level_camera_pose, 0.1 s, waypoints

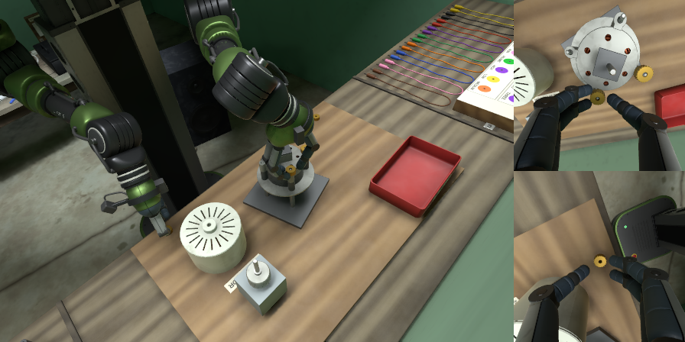R -285 603 386, -1 100 2, -44 -3 90, 27, tips 0 -23 145, 12 22 147, -12 22 146. L 16 496 433, 0 100 0, 91 0 40, 21, tips 0 20 145, 12 -18 147, -12 -18 146. Base. Camera 658, -9 75 65, 99 11 0
R429651347499600502456497590027t500500500i500500500m500500500 L504624358500600500591500540021t500500500i500500500m500500500 B500500500

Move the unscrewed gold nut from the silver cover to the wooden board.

L504624358499600500592501539010t500493500i500503500m500507500
